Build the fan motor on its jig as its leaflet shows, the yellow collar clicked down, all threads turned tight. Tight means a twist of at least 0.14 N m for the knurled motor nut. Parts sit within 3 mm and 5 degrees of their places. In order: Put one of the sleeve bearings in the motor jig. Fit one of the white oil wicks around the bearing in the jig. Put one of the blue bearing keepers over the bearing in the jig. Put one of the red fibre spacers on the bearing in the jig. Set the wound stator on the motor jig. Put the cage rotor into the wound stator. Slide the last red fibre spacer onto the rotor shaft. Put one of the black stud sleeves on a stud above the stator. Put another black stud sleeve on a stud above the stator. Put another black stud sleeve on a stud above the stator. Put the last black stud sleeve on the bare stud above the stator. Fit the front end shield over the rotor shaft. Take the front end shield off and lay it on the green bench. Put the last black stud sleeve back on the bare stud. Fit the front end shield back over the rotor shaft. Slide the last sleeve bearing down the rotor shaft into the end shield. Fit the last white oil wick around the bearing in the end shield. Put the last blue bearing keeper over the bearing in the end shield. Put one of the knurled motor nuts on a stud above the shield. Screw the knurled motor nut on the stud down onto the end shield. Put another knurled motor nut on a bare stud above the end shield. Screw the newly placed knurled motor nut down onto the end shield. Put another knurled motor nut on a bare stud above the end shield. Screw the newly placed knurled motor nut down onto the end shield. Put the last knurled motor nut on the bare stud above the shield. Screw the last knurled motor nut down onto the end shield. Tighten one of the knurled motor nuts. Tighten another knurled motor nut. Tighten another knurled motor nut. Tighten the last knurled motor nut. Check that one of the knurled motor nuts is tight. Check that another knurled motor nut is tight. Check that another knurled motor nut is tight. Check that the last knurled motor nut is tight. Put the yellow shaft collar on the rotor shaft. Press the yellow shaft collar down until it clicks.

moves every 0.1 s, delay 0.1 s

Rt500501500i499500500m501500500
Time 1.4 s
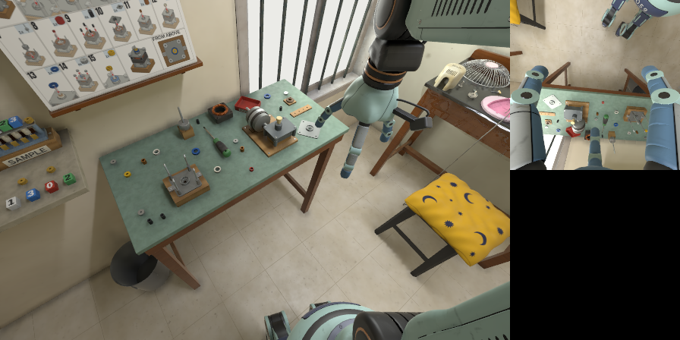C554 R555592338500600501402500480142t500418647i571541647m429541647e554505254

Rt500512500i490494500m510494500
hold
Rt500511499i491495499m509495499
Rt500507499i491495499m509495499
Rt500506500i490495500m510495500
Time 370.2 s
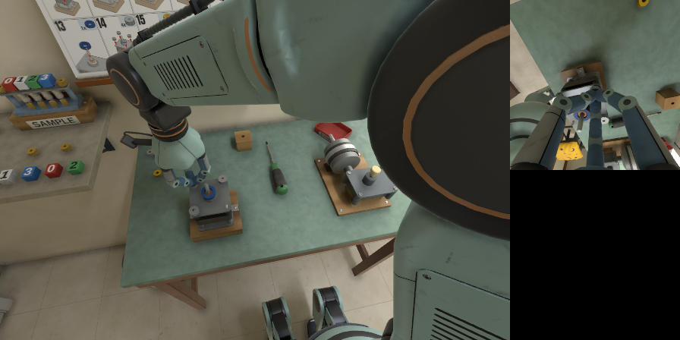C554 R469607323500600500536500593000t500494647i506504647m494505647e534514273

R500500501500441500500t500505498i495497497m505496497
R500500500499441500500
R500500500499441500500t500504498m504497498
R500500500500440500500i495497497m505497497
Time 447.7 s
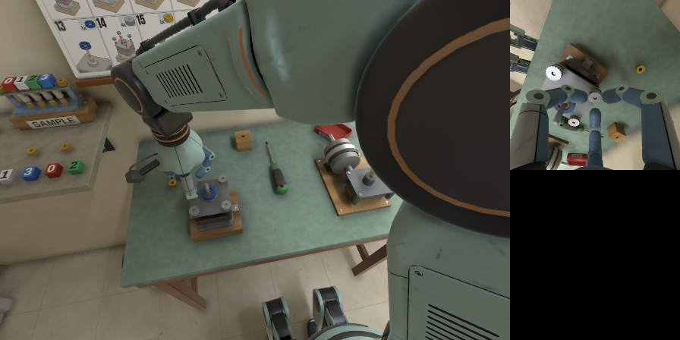C554 R469610323500600500472500596025t500480632i518510633m483510632e533515274

R500504499
R500507499
R500508499
R500506500
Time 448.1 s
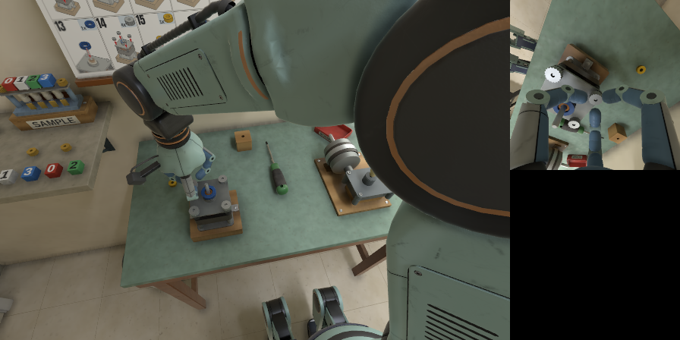C554 R469612323500600500473500596025t500480632i518510633m483510632e532515274

R500504500
Rt500505500i495498500m504497500
hold
R500500500
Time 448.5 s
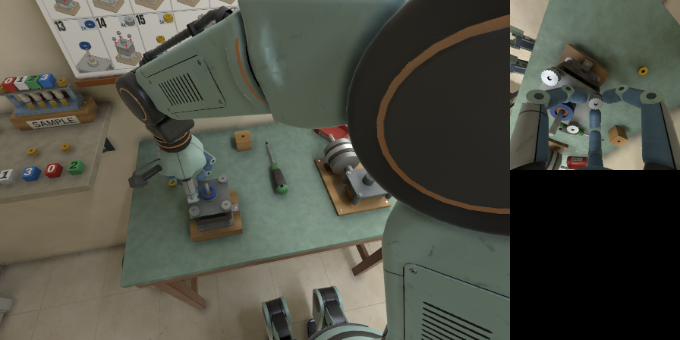C554 R469613323500600500473500596021t500482632i516509633m484509633e532515275

Rt500504500i500500499m500500499
Rt500502499i495497497m505498497
Rt500508494i486492490m513493490
Rt500513489i479488482m521488483
Rt500515488i477487480m522487481
hold
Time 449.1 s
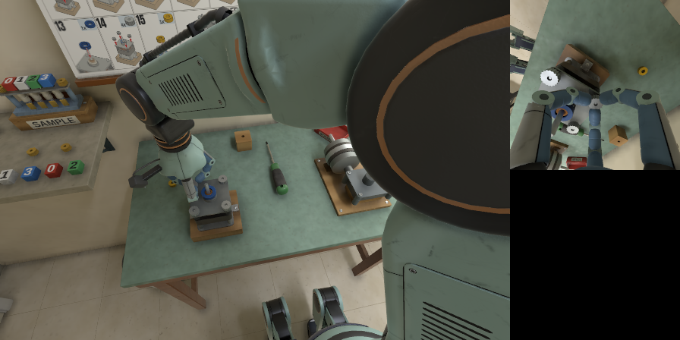C554 R469613323500600500473500596015t500486631i514508632m486508632e532515275

Ri478488481
R501500500500501500500
R501500500500510500500
R501500500500520500500
R500500500500524500500
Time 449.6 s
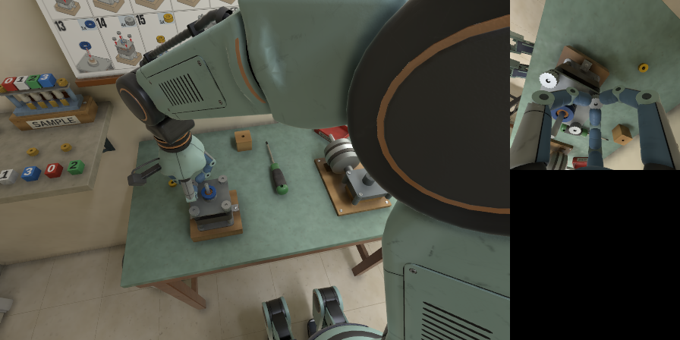C554 R469613323500600500488500599015t500486631i515506632m488509632e532515275

R500500500500524500500i476490481
R500500500500523500500
R500500500500522500500
R500500500500520500500i475492480m519486482
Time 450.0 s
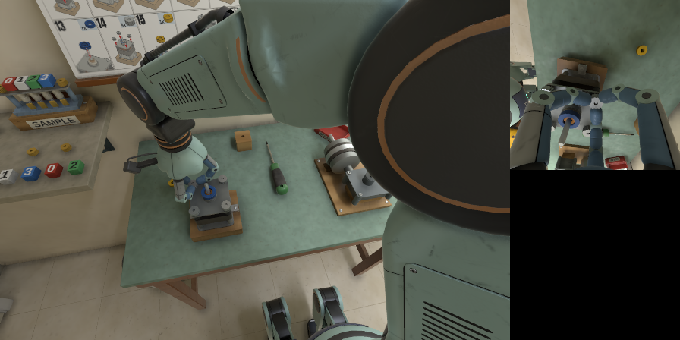C554 R469613323500600500522500598015t500486632i516505633m488509632e532515275

R500500500500518500500
R500500500500511500500
hold
Ri474493480m518484482
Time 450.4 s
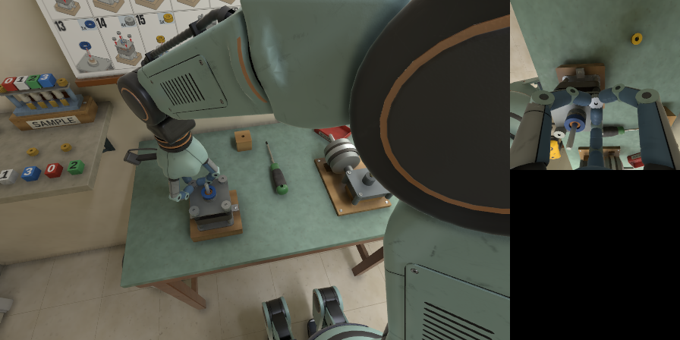C554 R469613323499600500537500593015t500486632i516505633m489509632e532515275

hold
Rt500511492i480492486m515488487
Rt500504497i492498496m505495496
R500500500t500499500i501500500m499501500
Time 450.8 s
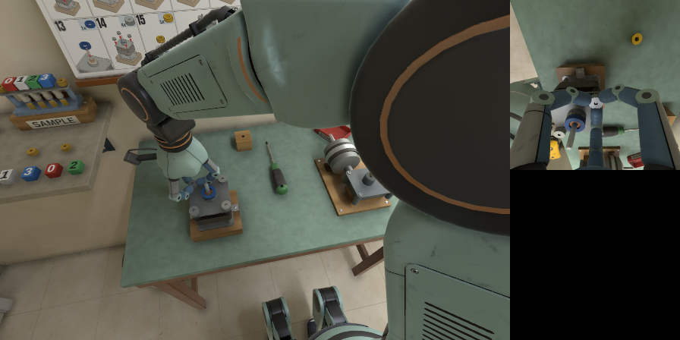C554 R469613323499600500537500593015t500485632i516505633m489509632e532515275

Rt500497500i503502500m497502500
Rt500496500i503502500m496502500
hold
Rt500498500
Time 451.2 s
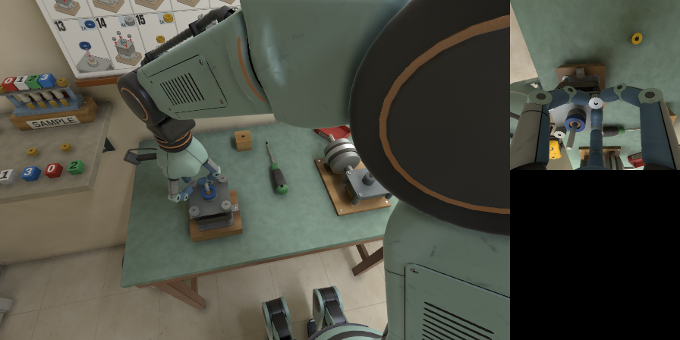C554 R469613323499600500537500593023t500481632i519507633m485511632e532515275

Ri499502500m498500500
Rt500499501i499502500
Ri499502500m498499501
hold
Rm499499500
Ri499501500
R500498500
R500490500
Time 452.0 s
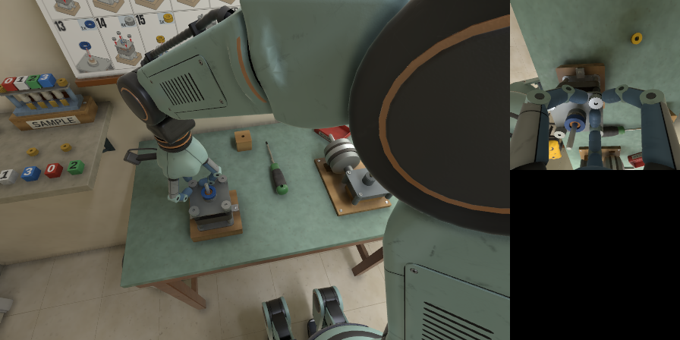C554 R469613323499600500537500593024t500480633i518510633m483510632e532515275

R500480499
R501476497
R501476493500499499500
R503482482500496499500
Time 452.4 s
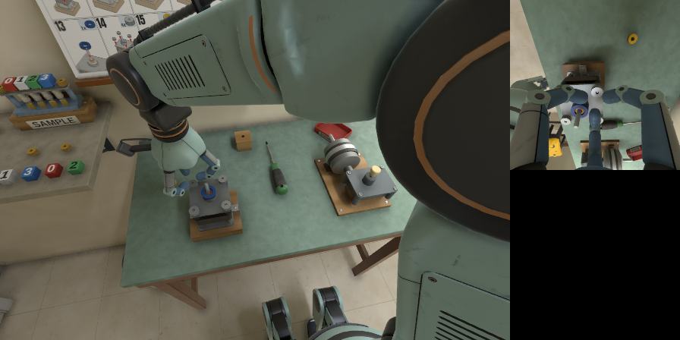C554 R469604322500600500537500593024t500480633i517510633m483510632e535513272

R506491471500494500500
R507503467500492500500
R506515470500492500500
R503521480500494500500
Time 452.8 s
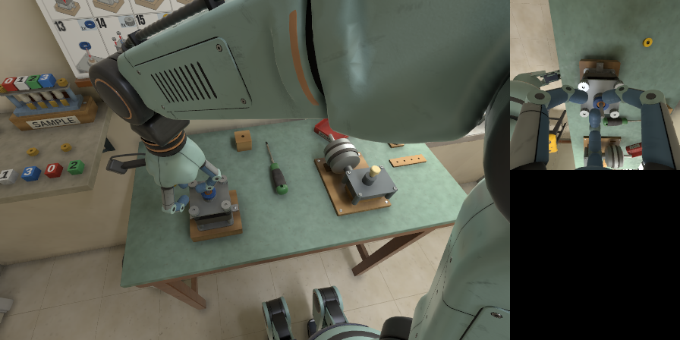C554 R472605309500600501527499596024t500480633i517510633m482510632e540510266

R501519491
R501511497
hold
hold
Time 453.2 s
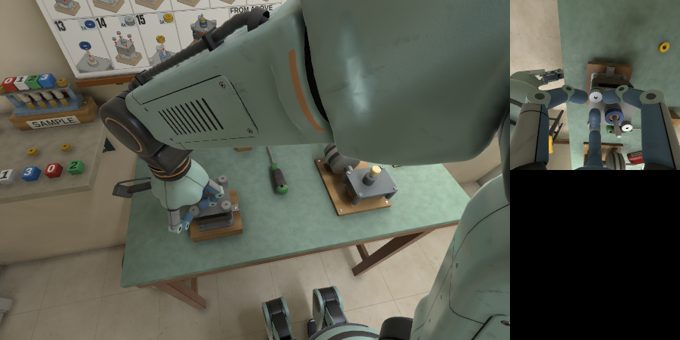C554 R472610306500600501525499597024t500480633i517510633m482510632e540510266

hold
R499505501
R499509500
R499509500
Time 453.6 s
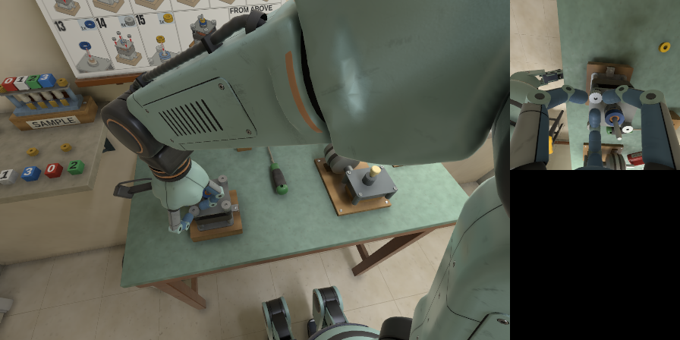C554 R472612306500600500525500597024t500480633i517510633m482510632e539510266

R500506500
R500504500
Rt500505500i495497500m504498501
hold
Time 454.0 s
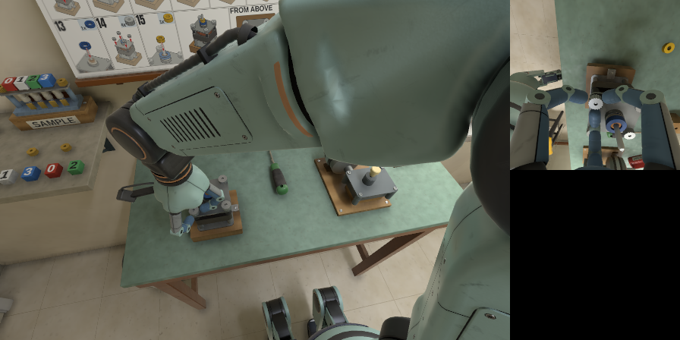C554 R472614306500600500525500597023t500481633i517510633m483510632e539511267

Rt500505500m504498500
Rt500502500i500500499m501500499
Rt500505496i490494493m509495493
Rt500512491i482490485m517490486
Rt500512490i481489484m518489485
Rt500510492i483491487m516491488
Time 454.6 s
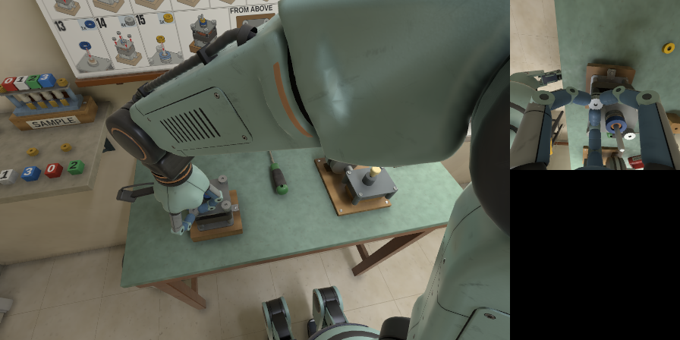C554 R472614306500600500525500597015t500486632i514508632m486508632e539511267

R501499500499501500500
R501499500499510500500t500510493
R500499500500520500500t500511492i482491486m517491487
R500499500500524500500i482492487m516491488
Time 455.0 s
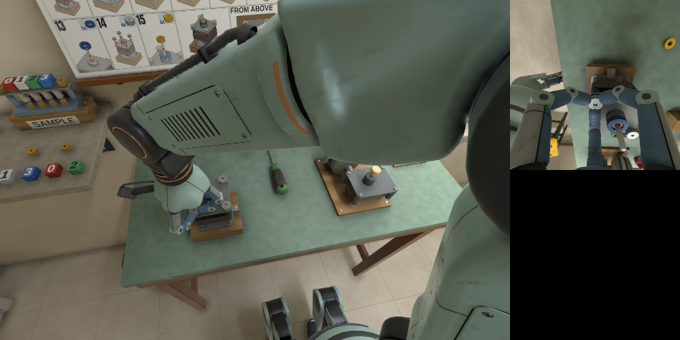C554 R472614306500600500539500592015t500485632i515506632m487508632e538511267

R500499500500524500500
R500499500500523500500t500510493m515490489
R500499500500522500500i481494487
R501499500500520500500m514489489
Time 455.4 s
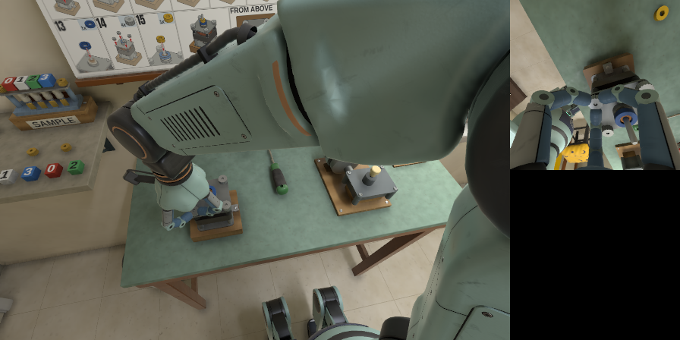C554 R472614306500600500568500574015t500485632i515505632m488509632e538511267

R500500500500517500500
R500500500500510500500
R500500500500504500500t500512491i479494484m515488486
Rt500514490i477493482m517487484
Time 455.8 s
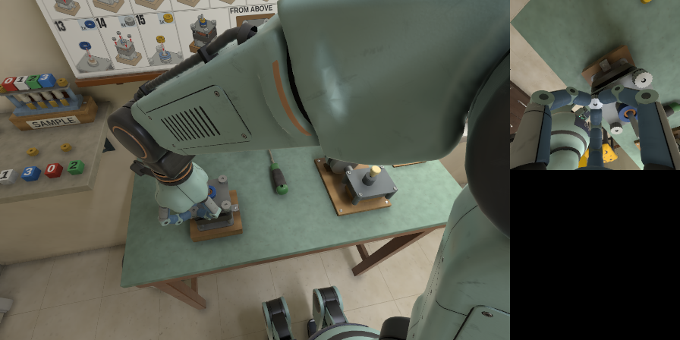C554 R472614307500600500579500561015t500485632i515506632m488509632e538511267

Rt500515489i475492480m519485482
Rt500512492i481492486m515488487
Rt500504497i492498496m506496496
Rt500499500i501500500m499500500
Rt500497500i503502500m497502500
Rt500496500i503502500m497502500
hold
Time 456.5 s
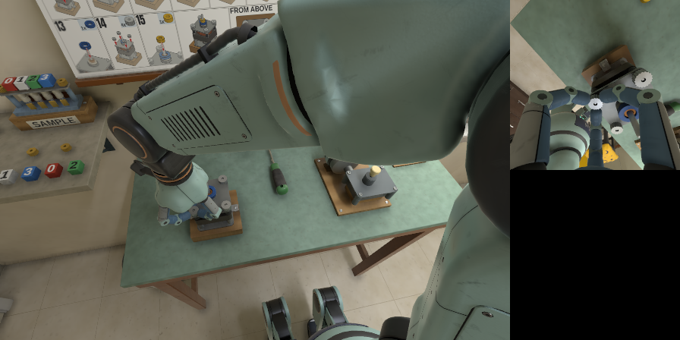C554 R472614307500600500579500561020t500483632i517507633m485510632e538511267

Rm498501500
Rt500499500i500502500m498500500
R500500500500497500500
R500500500500482500500
R500500500500466500500t500499501m499499500
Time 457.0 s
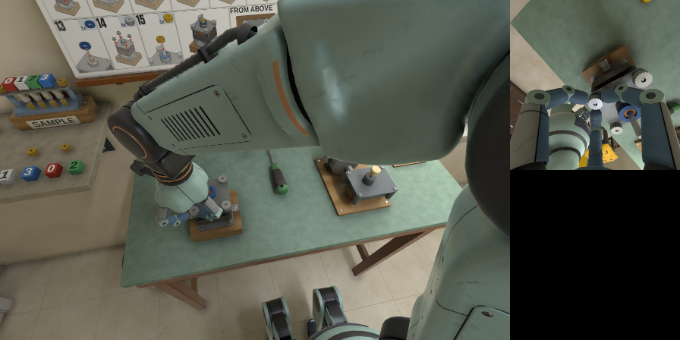C554 R472614307500600500576500565024t500481632i518509633m483511632e538511267

R500500500500459500500i500501500
R500500500500462500500
R500500500500475500500
R500499500500488500500t500505500i495498500m504498500
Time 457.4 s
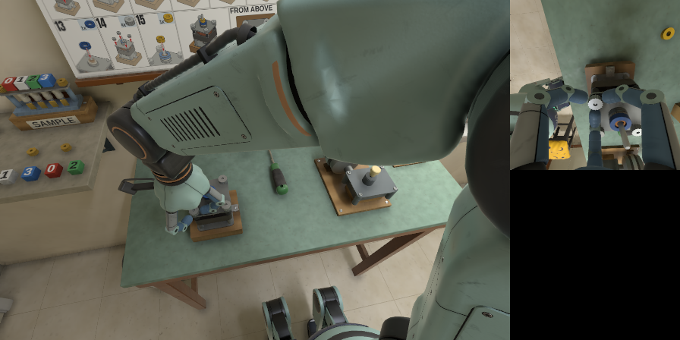C554 R472614307500600500531500595025t500480633i518510633m482510632e538511267

R500499500500495500500
R500500500t500505500i495497500m504498500
Rt500504500i500499500m502499500
Rt500505496i491495494m508495495
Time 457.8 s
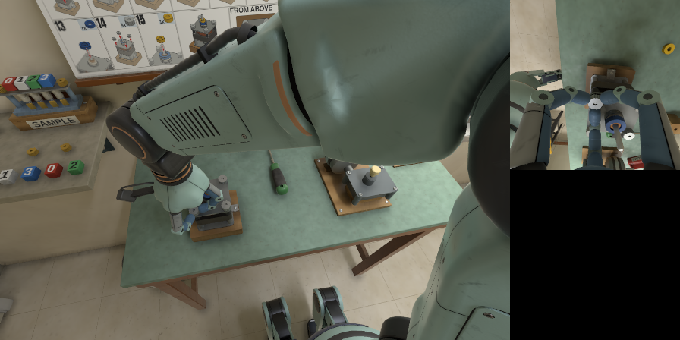C554 R472613306500600500524500597017t500485633i515509634m485508633e538511267

Rt500511491i483490486m516491487
Rt500516487i477487479m522487480
Rt500512491i482489485m517491486
R500500500500502500500t500510493i484491488m515492489
R500500500500508500500t500512491i482489485m517491486
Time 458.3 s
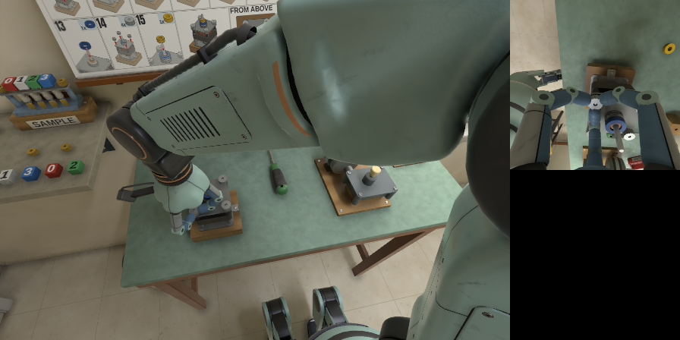C554 R472614307500600500524500597015t500485632i513508632m486508632e538511267

R500500500500514500500t500511492i483490486m516491487
R500500500500516500500t500510493i484491488m515491489
R500499500500516500500
R500499500500515500500
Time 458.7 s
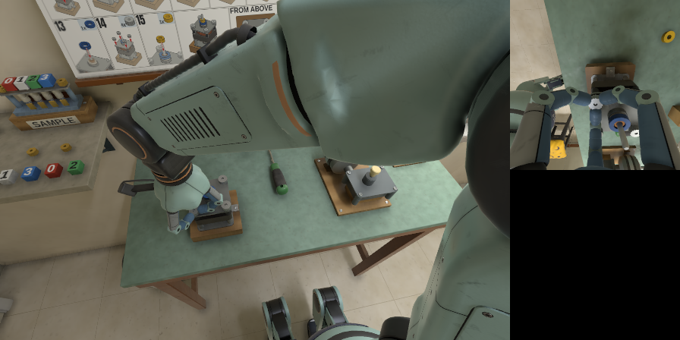C554 R472614307500600500543500590015t500485632i514507632m487509632e538511267

R500500500500513500500t500512491i481492485m516489486
R500500500500512500500t500514490i479491483m517488484
R500500500500511500500t500515489i477490481m519487482
R500500500500511500500
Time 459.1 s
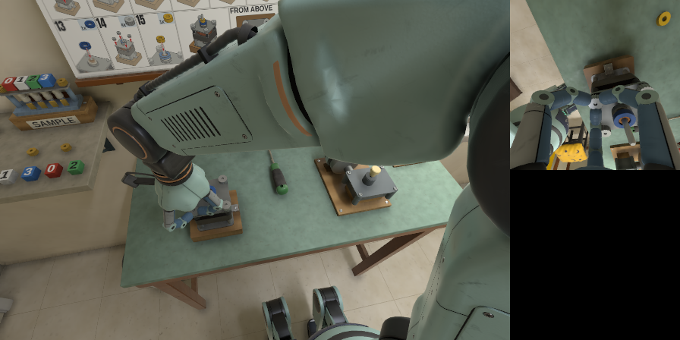C554 R472614307500600500559500580015t500485632i514507632m488509632e539511267

R500500500500510500500
R500499500500509500500
R500499500500508500500
R500500500500508500500
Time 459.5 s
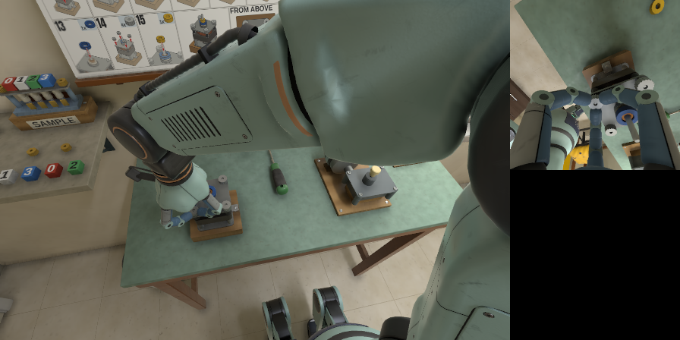C554 R472614306500600500570500571015t500486632i514507632m488509632e539511267

R500500500500507500500
R500499500500507500500
R500499500500507500500
R500500500500505500500i476491480m519486481
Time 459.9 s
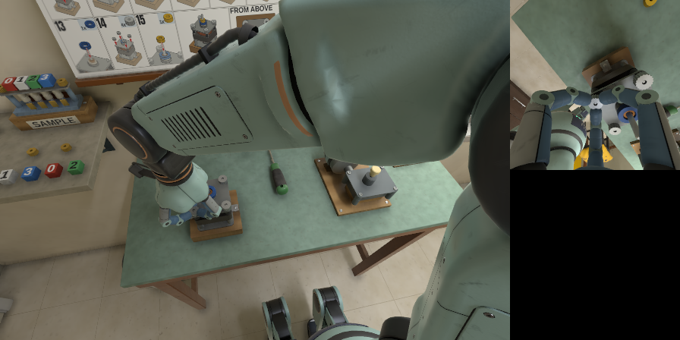C554 R472614306499600500577500564015t500486632i515507632m488509632e539511267

hold
hold
Rt500511492i481492486m515489487
Rt500504497i493497496m506496496
Rt500499500i501500500m499500500
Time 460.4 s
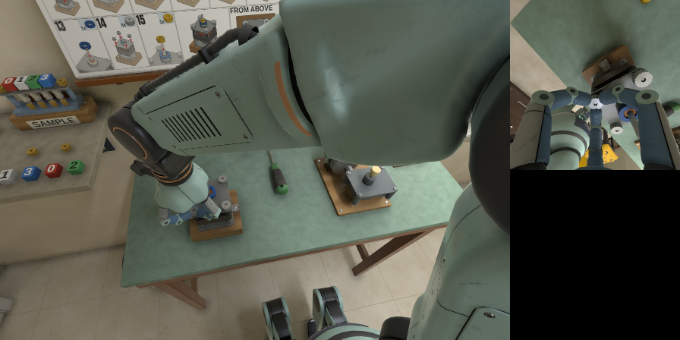C554 R472614306499600500579500562015t500485632i514507632m488509632e539511267

Rt500497500i503502500m497502500
Rt500496500i503502500m496502500
R500500500
Ri501501500
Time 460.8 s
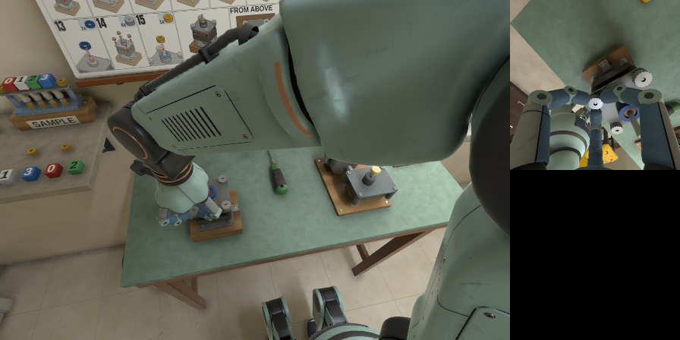C554 R472614306499600500579500561021t500482632i517508633m485510632e539511267

Rt500499500i500501500m499500500
Ri500501500
Ri500501500
Ri500501500m499499501
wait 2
R500488500
R501476501
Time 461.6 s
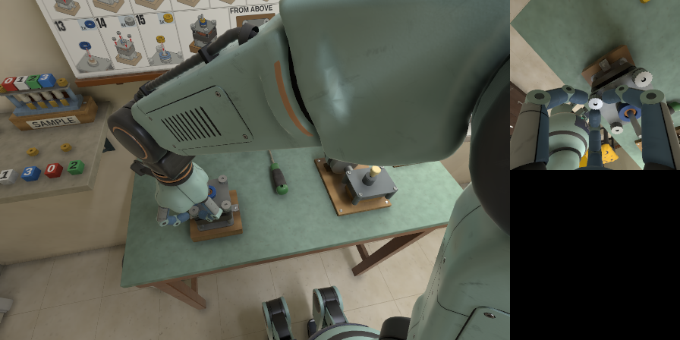C554 R472612306499600500579500561024t500481632i518510633m482510633e539510266

R503471504500502500500
R507473510500506499500
R516482523500513499500
R524493535500520500500
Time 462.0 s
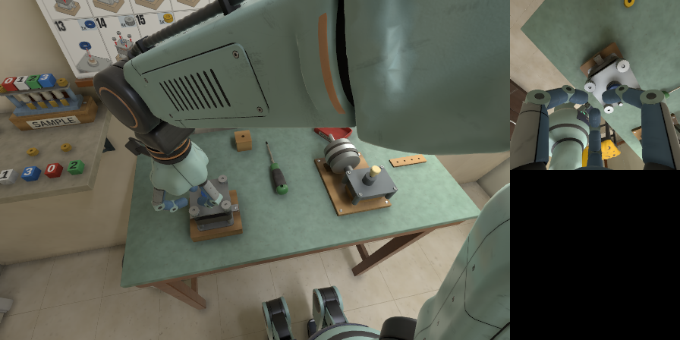C554 R476601312500600500585500553024t500481632i518510633m482510633e543509265

R526506539500522500500
R524517535500519500500
R515522523500512500500
R507521510501506499500
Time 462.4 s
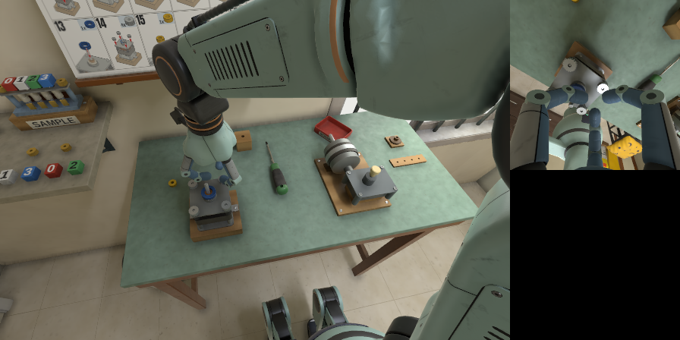C554 R485606326499600499596501529024t500481632i518510633m482510633e542511269

R502514502501502499500
hold
R500500500
hold
hold
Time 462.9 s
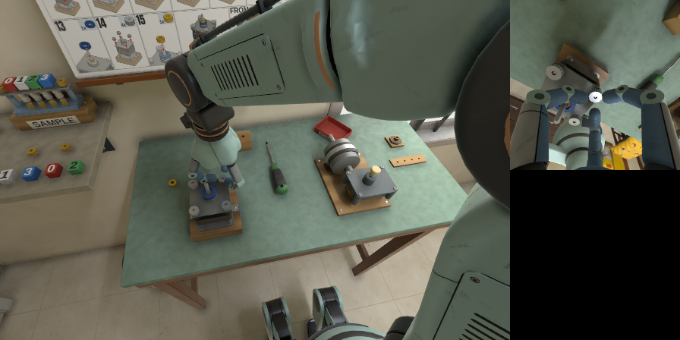C554 R486610326500600500596500527024t500481632i518510633m482510633e541511270

R500504500
R500508501
R500508501
R499506500
R500504499
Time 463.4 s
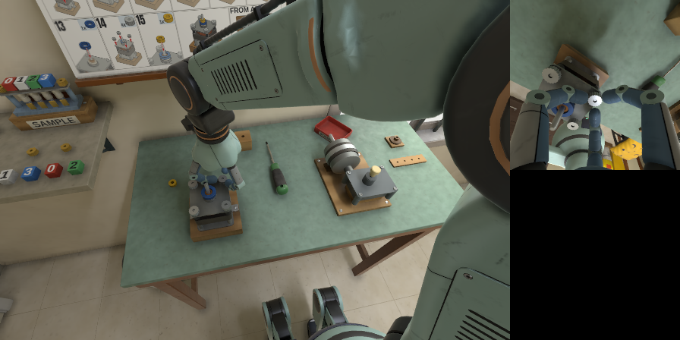C554 R486612327500600500596500527024t500481632i518510633m482510633e541512271

R500503500t500505501i495498500m505497500
R500501500
Ri495498500
Rt500500499i499499499m501500499
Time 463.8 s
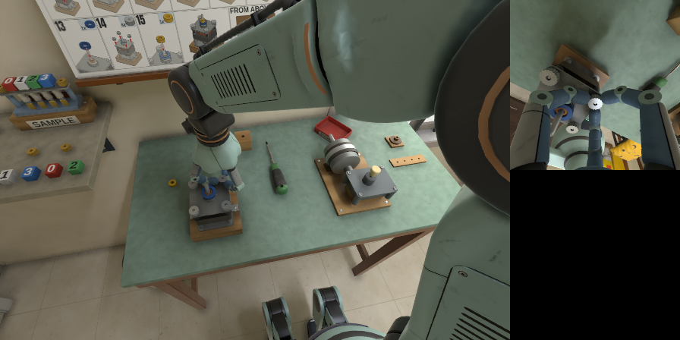C554 R486613327500600500596500527018t500484633i515509633m485508634e540512271

Rt500506495i491494493m510495493
Rt500513490i483490485m518490485
Rt500514490i480489483m519489483
Rm518489484
R500499500500502500500
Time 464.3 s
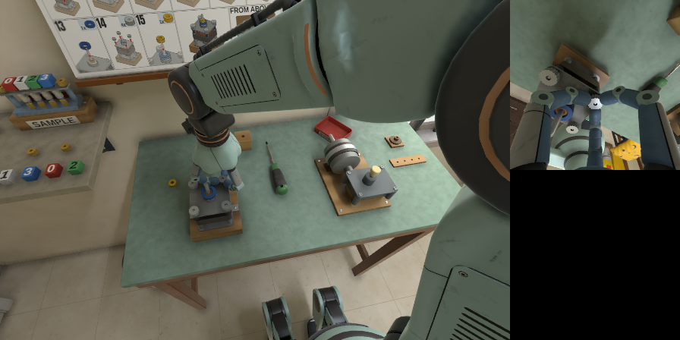C554 R486614326500600500596500528015t500485632i514508632m487508632e540512271

R500499500500510500500t500515489i479488481m521488481
R500499500500520500500m521487481
R500499500500524500500i478488481
R500499500500525500500
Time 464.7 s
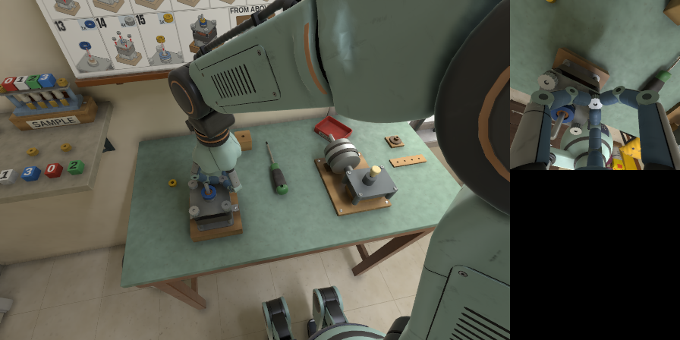C554 R486614327500600500600500508015t500485632i514508632m487508632e540512271

R500499500500524500500
R500499500500522500500
R500499500500520500500
R500499500500517500500
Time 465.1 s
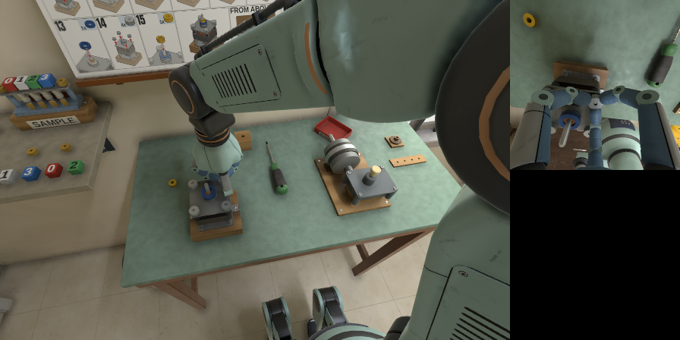C554 R486614326499600500597500475015t500485632i515507632m488508632e540512271

R500499500500510500500
hold
R500499501500501500500
hold
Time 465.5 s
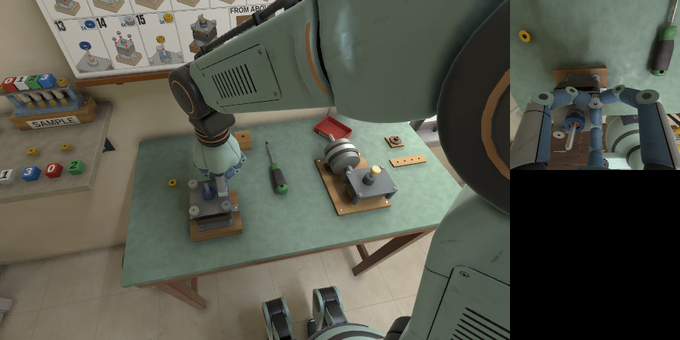C554 R485614326499600500593500463015t500485632i515507632m488508632e540512271

Rt500512492i481492486m515488487
Rt500504497i493497496m506496496
Rt500499500i501500500m499500500
Rt500497500i503502500m497502500
R500500500t500496500i504502500m497502500
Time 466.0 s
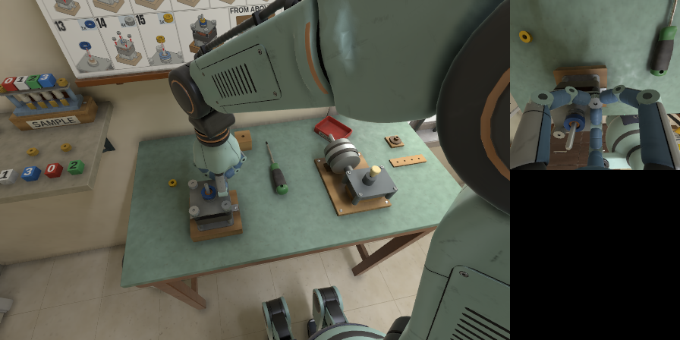C554 R485613327499600500593501463019t500483632i516507633m486510633e540512271

hold
Ri501501500
Rm498500500
R500500500500497499500i499501500
R500500500500482500500
